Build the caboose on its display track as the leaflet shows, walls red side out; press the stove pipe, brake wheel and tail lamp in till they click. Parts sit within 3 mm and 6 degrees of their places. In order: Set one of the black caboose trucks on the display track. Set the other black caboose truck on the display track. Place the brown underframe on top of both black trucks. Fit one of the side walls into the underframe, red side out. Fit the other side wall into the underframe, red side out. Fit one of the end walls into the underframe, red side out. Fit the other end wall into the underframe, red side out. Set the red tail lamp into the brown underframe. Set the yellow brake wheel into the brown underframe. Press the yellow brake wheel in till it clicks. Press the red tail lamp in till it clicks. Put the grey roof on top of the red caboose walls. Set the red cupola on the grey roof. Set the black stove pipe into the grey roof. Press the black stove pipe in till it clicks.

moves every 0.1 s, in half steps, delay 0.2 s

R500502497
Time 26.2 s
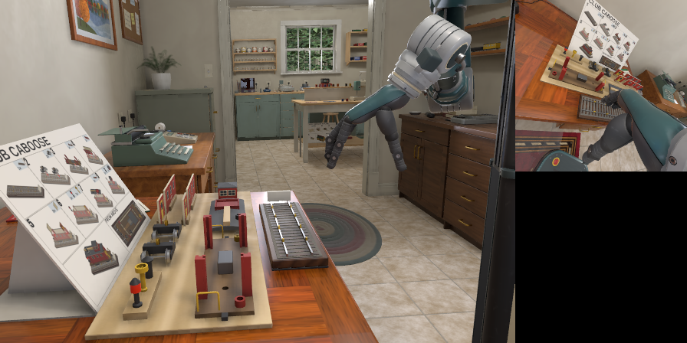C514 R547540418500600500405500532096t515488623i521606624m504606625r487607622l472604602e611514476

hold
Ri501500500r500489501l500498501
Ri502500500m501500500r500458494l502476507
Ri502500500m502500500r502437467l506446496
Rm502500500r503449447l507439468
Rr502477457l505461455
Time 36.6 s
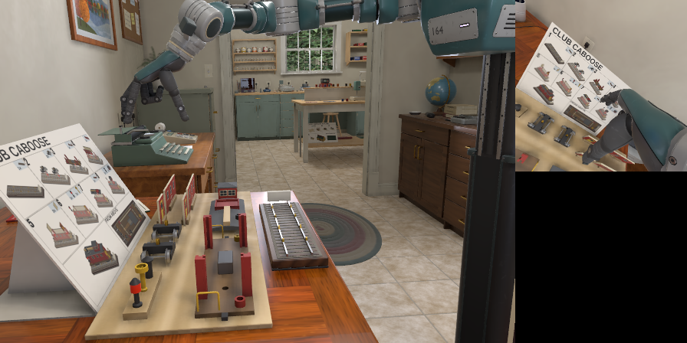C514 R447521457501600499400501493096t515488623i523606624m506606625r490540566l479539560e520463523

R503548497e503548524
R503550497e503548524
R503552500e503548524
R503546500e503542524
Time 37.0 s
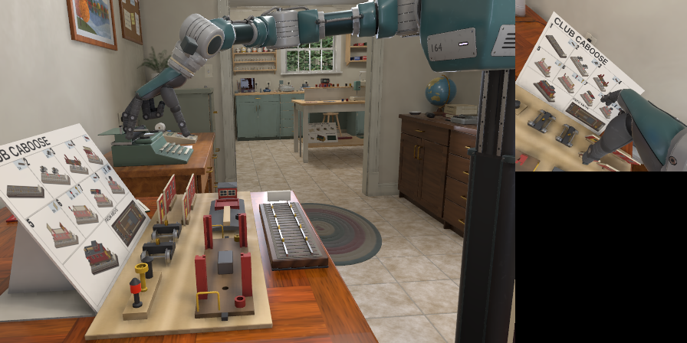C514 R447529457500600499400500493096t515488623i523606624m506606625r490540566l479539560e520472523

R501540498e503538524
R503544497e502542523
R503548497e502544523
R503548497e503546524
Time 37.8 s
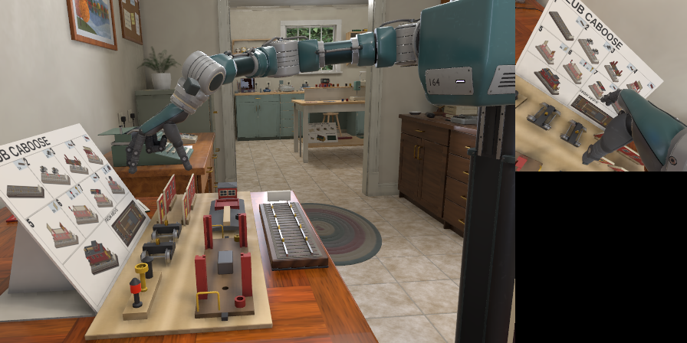C514 R447548457500600499400500493096t515488623i523606624m506606625r490540566l479539560e520491523

hold
hold
hold
R503504497i500498501
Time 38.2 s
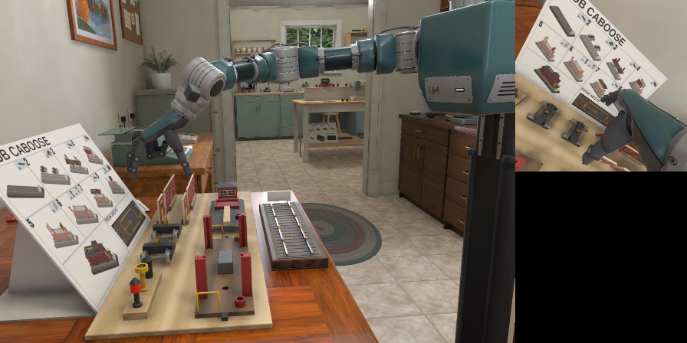C514 R447550457500600499400500493096t515488623i523606624m506606625r490540566l479539560e520493524

R503514497t500506501i500491501m500494500
R504528498t500511501i500487501m500488500
R503552500t500508501i501493500m500488500
R503568500500502500500t500506500i501497500m500495500
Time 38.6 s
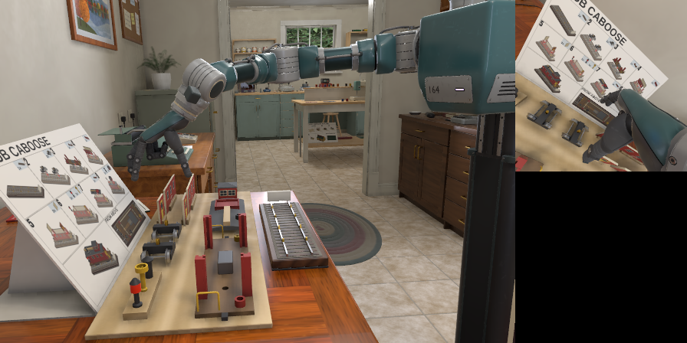C514 R447551457501600499400501493095t515491624i523599626m506603625r490540566l479539560e520494524

R504578498t500502500
R504574498t500511501i500494500m500496500r500500499l500500499
R504562498t500502500i500499500m500498500r500500499e505522512
R504548498t500510501i499497501m500495500e502516510
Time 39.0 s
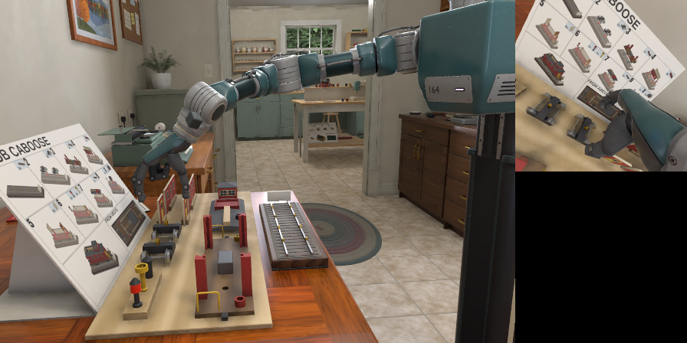C514 R447564457501600499400501494080t515499624i524593626m506595625r490540566l479539560e520500522

R503534500t500497500i500502500m501500500r500500501e504508517
R503524500m500501500r500500501l500500501
Rt500495499
Rm500501500
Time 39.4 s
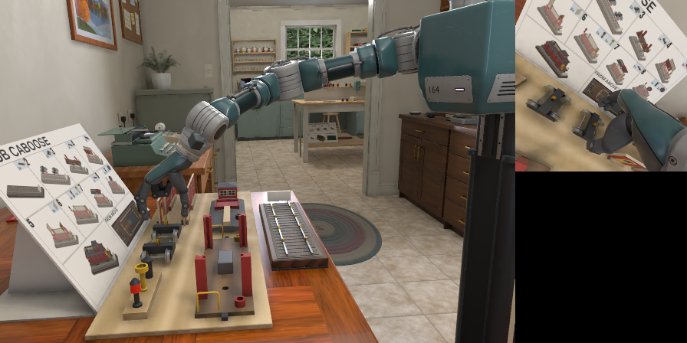C514 R448573457501600499400501494071t515505625i524591626m506591625r490540566l478539559e521505521

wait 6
R501502498
hold
hold
hold
R503512500
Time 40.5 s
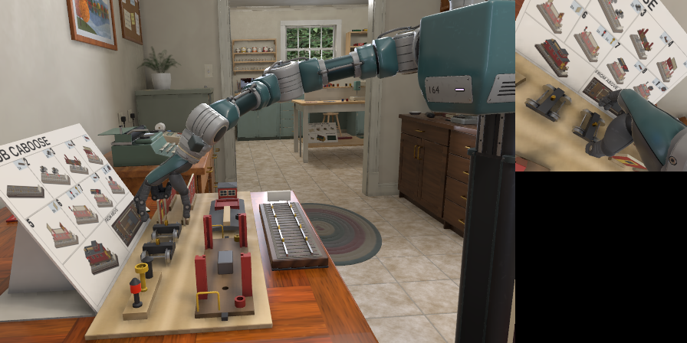C514 R447574457501600499400501494076t515501624i524592626m506592625r490540566l478539560e521505520

R502526501
R502538501
R501542498
R503534497
R504522498
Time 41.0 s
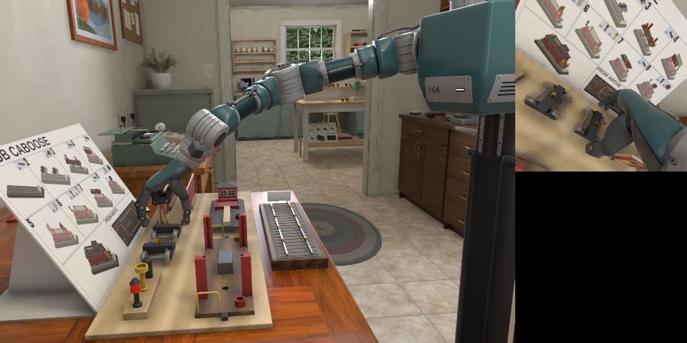C514 R447578458501600499400501494076t515501624i524592626m506592625r490540566l478539560e521507520

R503510500
hold
hold
hold
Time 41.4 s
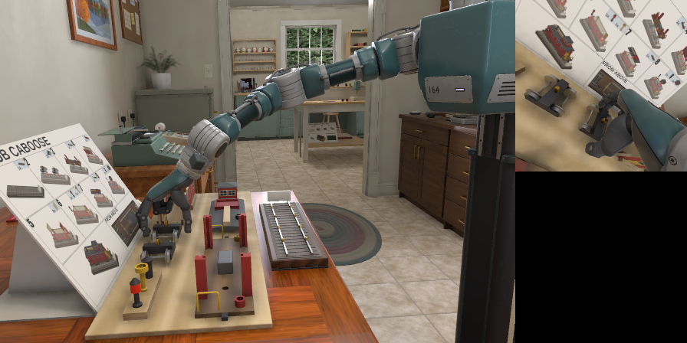C514 R447583458501600499400501494076t515501624i524592626m506592625r490540566l478539560e522510518

Rt500506500i500496500m500495500
hold
Rt500506500i500496500m500495500
Rt500505500i500496500m500495500
Rt500505500i500496500m500495500
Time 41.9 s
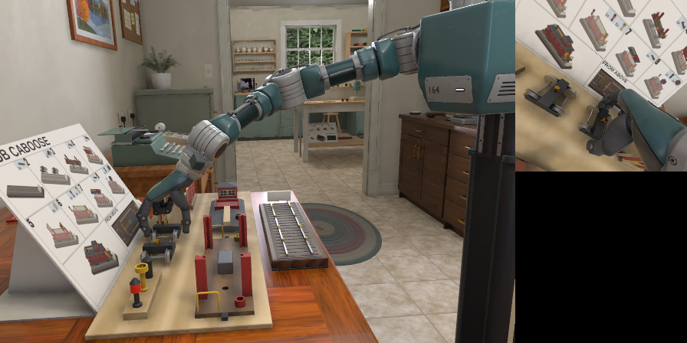C514 R447583457501600499400501494068t515506624i524589626m506588625r490540566l478539560e522510518

Rt500505500i500496500m500495500
Rt500505500i500496500m500495500
Rt500499500i500496500m500499500
Ri500495500
Rt500504500i500499500m500498500r500500499l501500499
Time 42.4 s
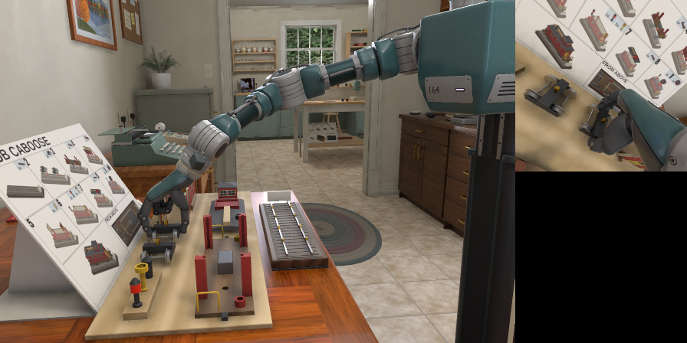C514 R447583457501600499400501494057t515511624i524583626m506583626r490540566l478539560e522510518

Rt501513499i499497500m500494499r500500497l501500498
Rt501520498i499494499m500491498l501500497
Ri499493499r500500497
Rt501518498i500491499m500490498r500500497l501500497
Rr500500497
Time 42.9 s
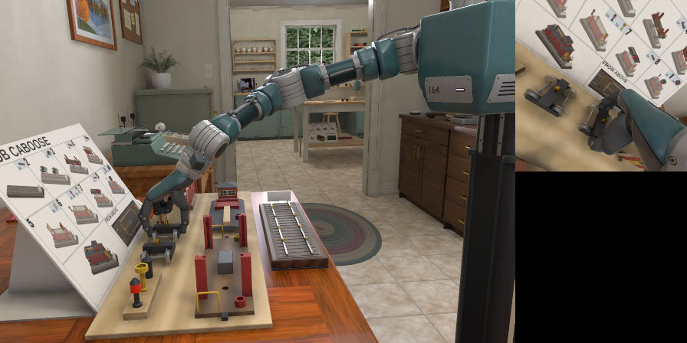C514 R447583457501600499400501494055t515513624i523582626m506582625r490540564l479539558e522510518

Rr500500497l500500498
Rr500500497l500500498
R501500498
R501488498t500519497r500501497l500501498
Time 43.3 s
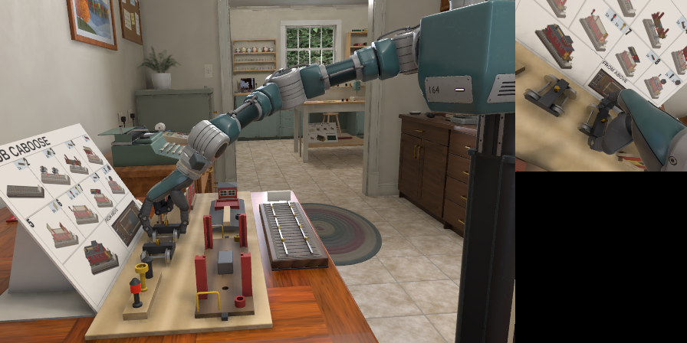C514 R447583458501600499400501494054t516513624i524582625m507582625r490540561l479539555e522510518

R503470500
R513444503
R531430510r500501499l500501499e498454564
R561442520501500498500e504454582
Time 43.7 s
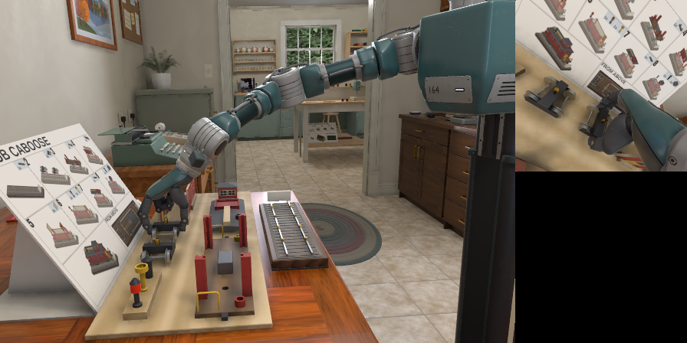C514 R447581457501600499400501494054t515513624i524582625m507582625r490540558l479540553e522509519

R592470531
R610494538m499490498r499501499l500501499
R612500537
R612502537e532492592
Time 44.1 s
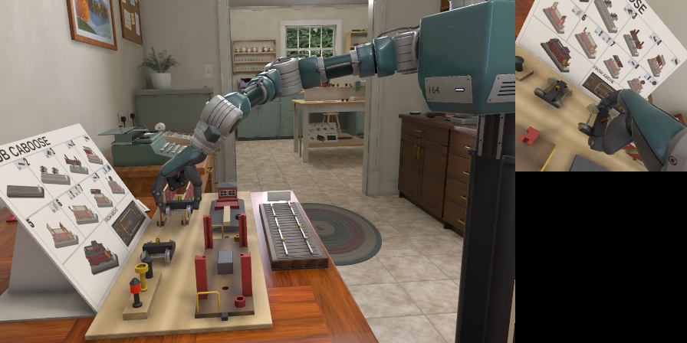C514 R458570461500600500400500494054t515513624i524582625m507582625r490541557l478541552e522502531

R612504537e534490587
R612504537e537490583
R612504537e539494580
R611504536e541494576
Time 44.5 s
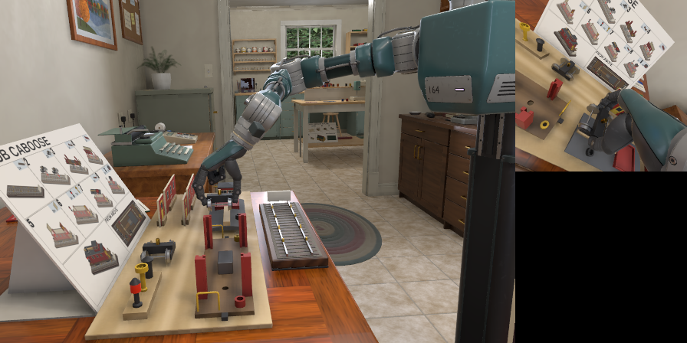C514 R477569469500600500400500494054t515513624i524582625m506582625r490542556l478542551e527502545

R607504535
R596504532503500497500
R585506527
R564516520
